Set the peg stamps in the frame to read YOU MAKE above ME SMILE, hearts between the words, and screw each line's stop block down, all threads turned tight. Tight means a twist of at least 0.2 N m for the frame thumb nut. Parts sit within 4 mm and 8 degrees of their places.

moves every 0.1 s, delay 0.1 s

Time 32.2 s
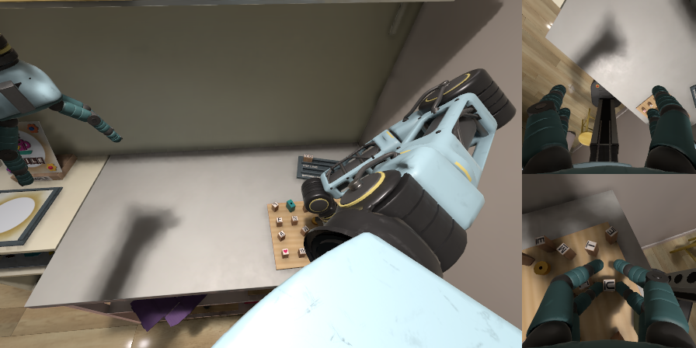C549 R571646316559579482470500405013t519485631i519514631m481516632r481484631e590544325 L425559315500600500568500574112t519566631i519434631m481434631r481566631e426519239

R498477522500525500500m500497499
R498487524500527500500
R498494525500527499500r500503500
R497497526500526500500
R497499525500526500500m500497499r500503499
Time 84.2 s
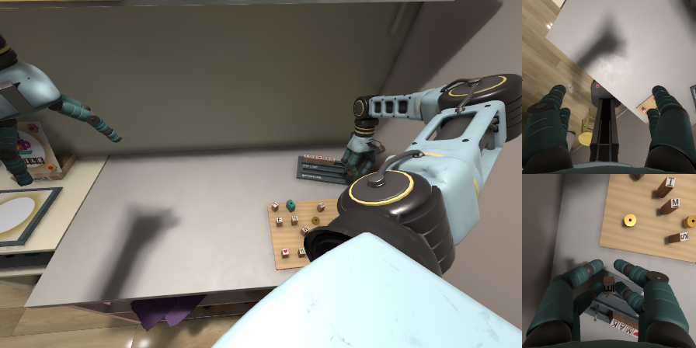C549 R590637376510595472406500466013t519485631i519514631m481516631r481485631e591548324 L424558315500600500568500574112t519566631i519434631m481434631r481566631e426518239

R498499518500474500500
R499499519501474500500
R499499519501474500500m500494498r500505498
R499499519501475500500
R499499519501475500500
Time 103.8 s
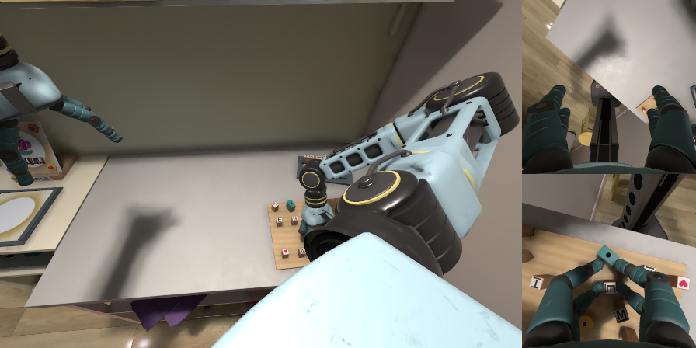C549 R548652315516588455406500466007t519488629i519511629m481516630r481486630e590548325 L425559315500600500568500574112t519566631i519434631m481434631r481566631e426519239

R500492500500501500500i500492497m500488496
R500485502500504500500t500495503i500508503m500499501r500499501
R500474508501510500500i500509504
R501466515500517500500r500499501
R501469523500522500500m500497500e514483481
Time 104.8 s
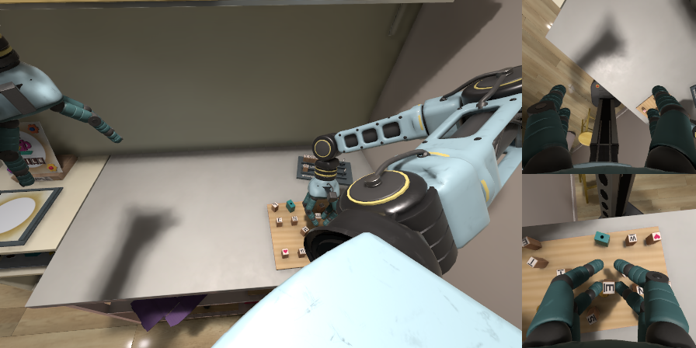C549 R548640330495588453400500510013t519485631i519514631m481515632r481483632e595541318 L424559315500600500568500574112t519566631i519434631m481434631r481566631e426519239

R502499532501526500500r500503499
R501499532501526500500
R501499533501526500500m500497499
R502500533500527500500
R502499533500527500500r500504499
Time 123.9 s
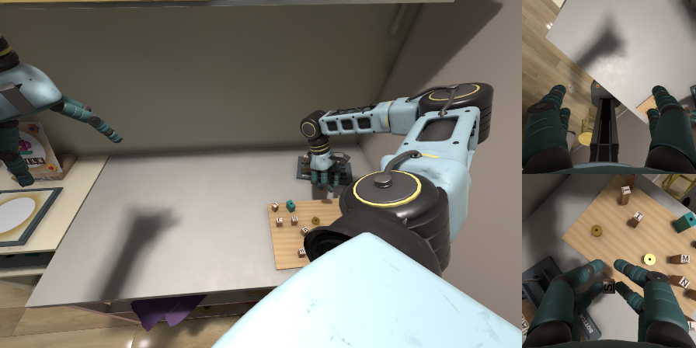C549 R563640362535588469434499425013t519485631i519515631m481516632r481484632e587553328 L425559315500600500568500574112t519566631i519434631m481434631r481566631e426519239

R508499546500474500500
R509499546501474499500m500497499r500503499
R508499546501474499500
R508499543501474499500
R507500539501475500500
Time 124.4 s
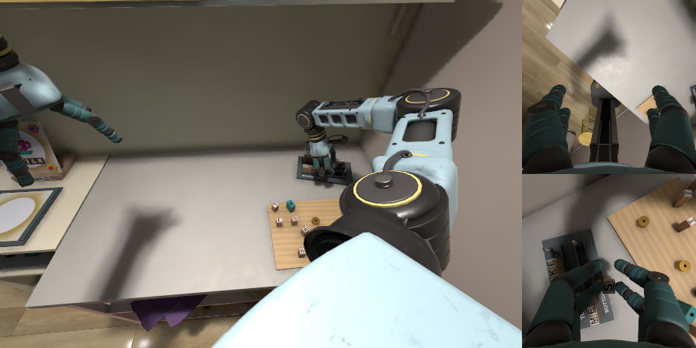C549 R566639382544588482465499406013t519485631i519515631m481516631r481484632e580557333 L425559315500600500568500574112t519566631i519434631m481434631r481566631e426518239

R505500528501481500500m500497499
R503501517501488500500r500503498
hold
R501500502501497500500m500496499r500504498
R500499500
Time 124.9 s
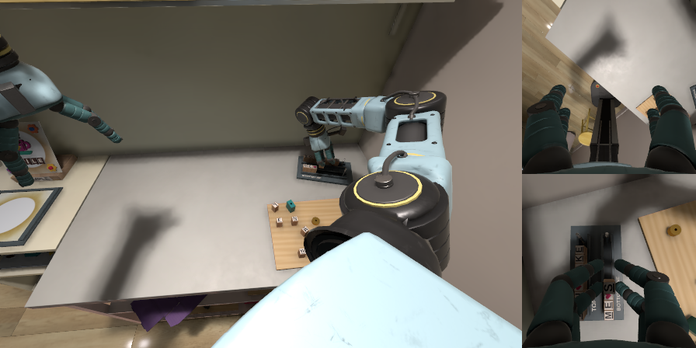C549 R568640390546588490481499402013t519485631i519515631m481516631r481485631e578559335 L425559315500600500568500574112t519566631i519434631m481434631r481566631e426518239

hold
hold
R498509499r500504499
R497518499
R497523499m500495498
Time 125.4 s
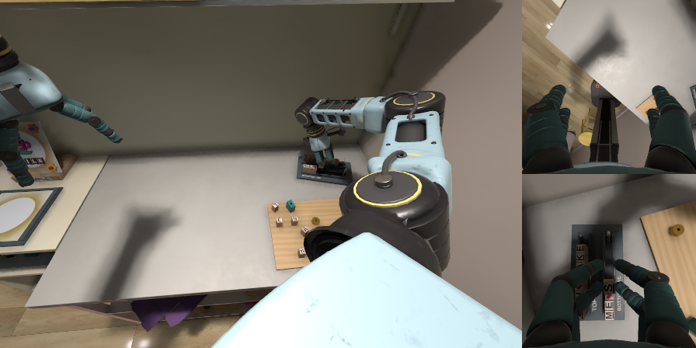C549 R567642390546588491482499402013t519485631i519515631m481516631r481485631e577560335 L425559315500600500568500574112t519566631i519434631m481434631r481566631e426519239

R497523499
R498519499
R499514498501500500500t500494500i500506500m500502499r500498500
R500509498m500503499r500497500
Rt500495500m500504499r500496499
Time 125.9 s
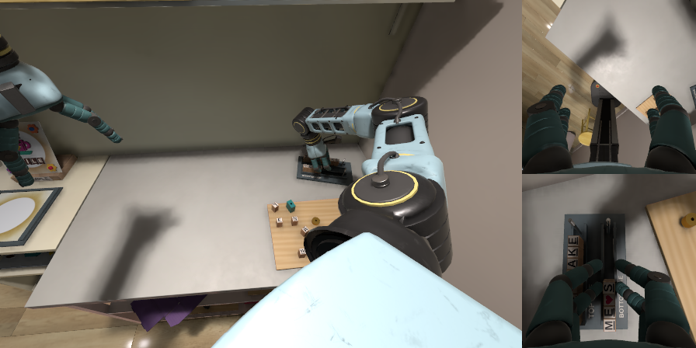C549 R566650390546588491482500402021t519481631i519519631m481517631r481483631e574563336 L425559315500600500568500574112t519566631i519434631m481434631r481566631e426518239

R500502499m500504500r500496500
hold
Rm500502501
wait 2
R500493498500502500500
R500486497500504500500t500501500i500498500m500498500r500501500
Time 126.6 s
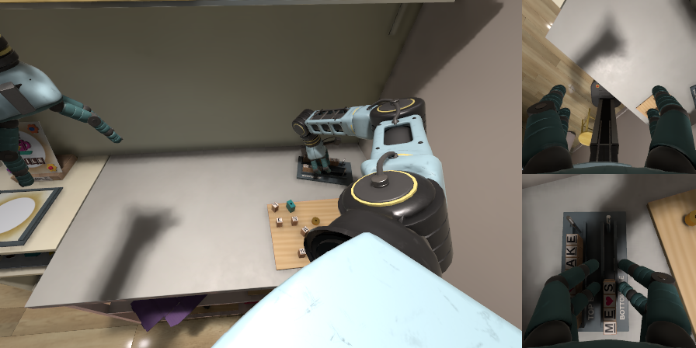C549 R566651390546588491482500402026t519479631i519521631m481521631r481479631e574563336 L425559315500600500568500574112t519566631i519434631m481434631r481566631e426518239

R499481493500510500500i500499500m500499500
R497481488500516500500
R494486482500521500500
R492492477500524500500
R491496473500525500500
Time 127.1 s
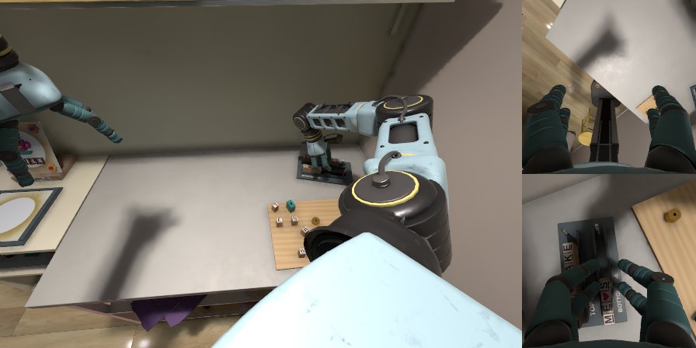C549 R565645386543589483464500407024t519480631i519520631m481520631r481480631e576561336 L425559315500600500568500574112t519566631i519434631m481434631r481566631e426518239

R490498471500525500500
R490498470499526500500
R490499470499526500500
R490499471499526500500
R489499471500525500500
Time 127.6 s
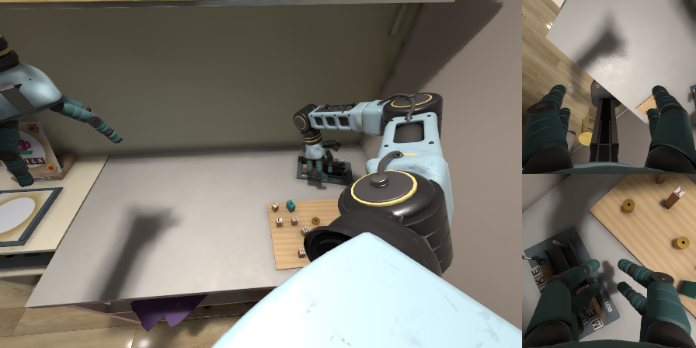C549 R561644375535588469433500425024t519480631i519520631m481520631r481480631e579559334 L425559315500600500568500574112t519566631i519434631m481434631r481566631e426518239

R489499471500525500500
R489499471500526500500
R489499471499526500500
R489499471499526500500
R489499472499526500500
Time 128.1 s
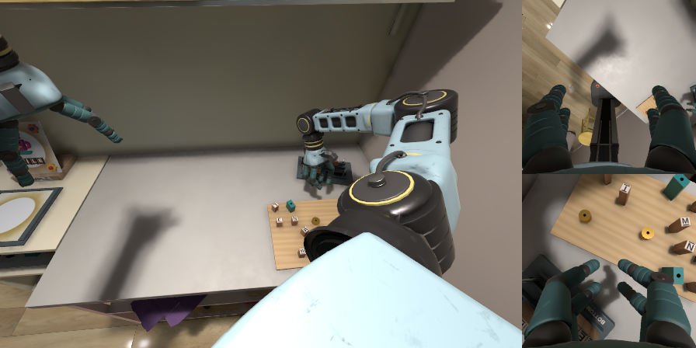C549 R556644363522588459412501453024t519480631i519520631m481520631r481480631e583556332 L425559315500600500568500574112t519566631i519434631m481434631r481566631e426519239

R489499472500526500500
R489499472500526501500
R489499472500525501500
R489499472500525501500e513491489
R489499472500525500500e513491488
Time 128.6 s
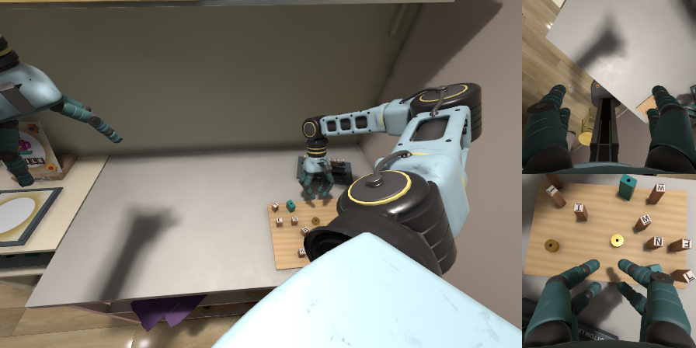C549 R551644352506588454401500487024t519480631i519520631m481520631r481480631e588551328 L425559315500600500568500574112t519566631i519434631m481434631r481566631e426519239

R489499473500526500500
R489499473500526501500
R489499473499526501500
R489499473499525501500
R489499473500525500500
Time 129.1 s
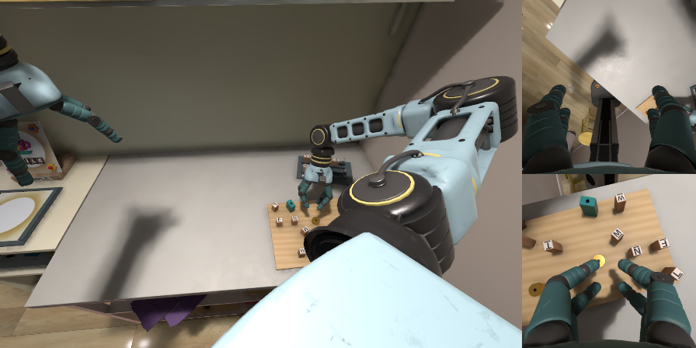C549 R546644342489588455403500523024t519480631i519520631m481520631r481480631e593547322 L424559315500600500568500574112t519566631i519434631m481434631r481566631e426519239

R489499473500525500500
R489499473500526500500
R489499473500526501500
R489498474500526501500
R489499474500525501500
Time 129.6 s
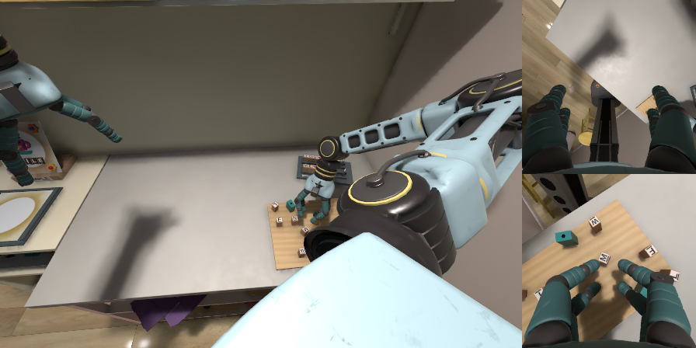C549 R541644332474589461417500556024t519480631i519520631m481520631r481480631e596541316 L424559315500600500568500574112t519566631i519434631m481434631r481566631e426519239

R490499476500525501500e507491485
R491500478500523500500
R493502484500518500500
R496504489500511500500
R498504494
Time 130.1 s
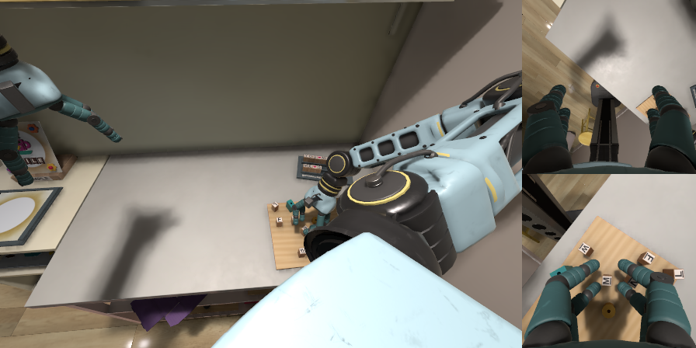C549 R537645324464589471438500579024t519480631i519520631m481520631r481480631e598537312 L424559315500600500568500574112t519566631i519434631m481434631r481566631e426519240

hold
R500501498500501500500
hold
hold
hold
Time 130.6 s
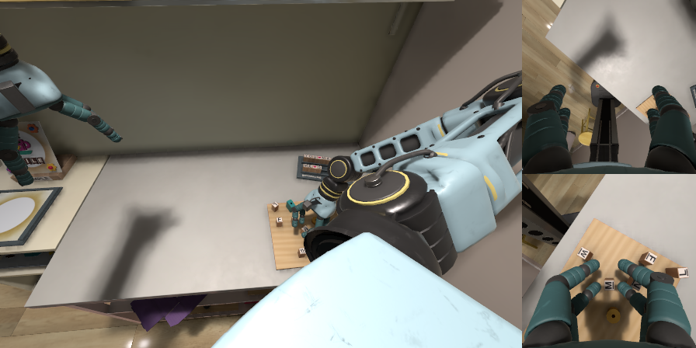C549 R537646323462588472441500581024t519480631i519520631m481520631r481480631e598537312 L424559315500600500568500574112t519566631i519434631m481434631r481566631e426519239

R500505499500498501500
R501510499500497501500
R501513499500497500500
R501514499t500505500i500495500m500495500r500505500
R500511499
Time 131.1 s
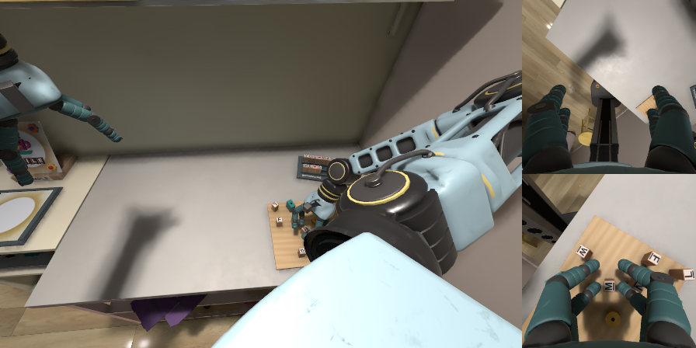C549 R537649323463588471439500579021t519481631i519519631m481519631r481481631e597540314 L424559315500600500568500574112t519566631i519434631m481434631r481566631e426519239

R500508499t500502499i500498499m500498499r500502499
R500504499500500500500t500505498i500493498m500493498r500507498
Rt500508497i500489496m500488496r500512496
Ri500488496m500487496r500513496
R500499499
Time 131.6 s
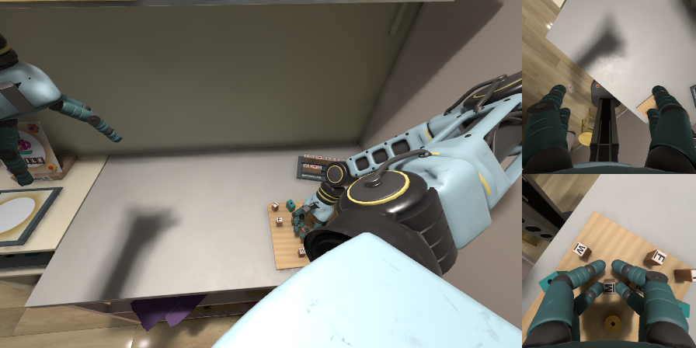C549 R537652323463588471439500579000t519491629i519507628m481515630r481486630e597541316 L424559315500600500568500574112t519566631i519434631m481434631r481566631e426519239

R501493500500499500500t500494503i500508503m500500501r500500501
R501485501500497500500t500494503
R504473506500490500500i500508503
R507465511500484500500r500501500
R509469516500479500500m500498500
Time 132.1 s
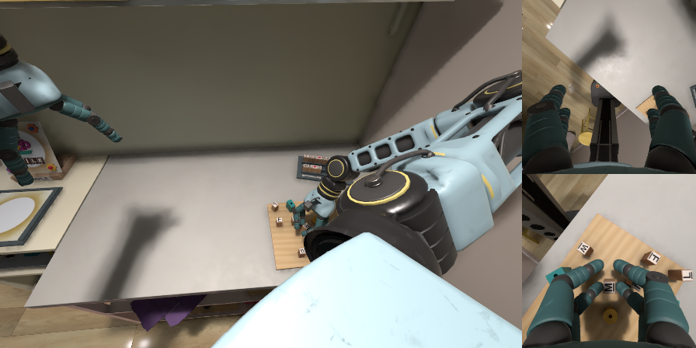C549 R538645325466588468432500573012t519485631i519514631m481516632r481484632e598538313 L424559315500600500568500574112t519566631i519434631m481434631r481566631e426519239

R511478520500476500500m500497499
R512488522500475500500r500502499
R513494523500475500500
R513497523500475500500
R513498523500475500500m500497499r500503499
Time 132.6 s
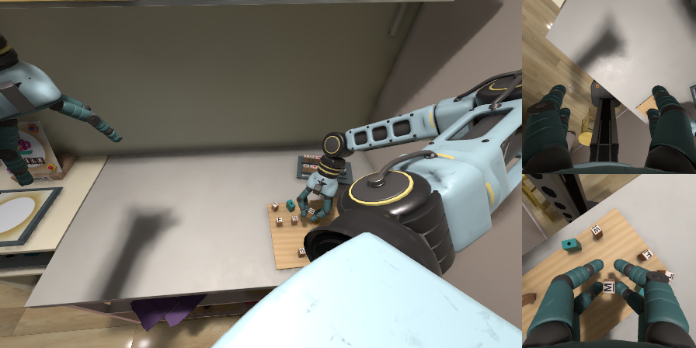C549 R544639334478588458411500546013t519485631i519514631m481516632r481484631e597540315 L424559315500600500568500574112t519566631i519434631m481434631r481566631e426519239

R513499522500475500500
R513499523500475500500
R513499523500475500500
R512499524500475500500r500504499
R513500524501475499500
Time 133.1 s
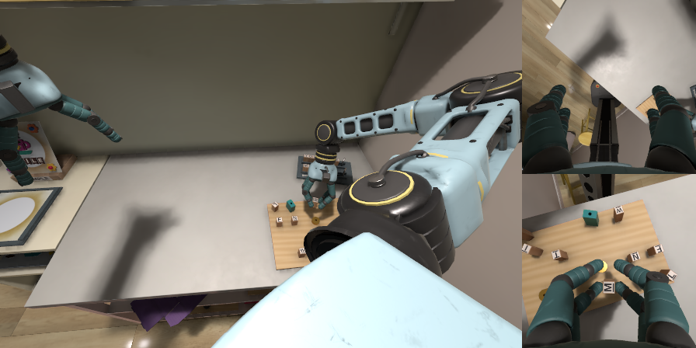C549 R549639344493588453401500513013t519485631i519514631m481515631r481484631e593545322 L424559315500600500568500574112t519566631i519434631m481434631r481566631e426519239

R513500524501475499500
R513499523501475499500m500497498
R513499523500474500500m500496498
R513499523500474500500
R513499524500475500500r500504499
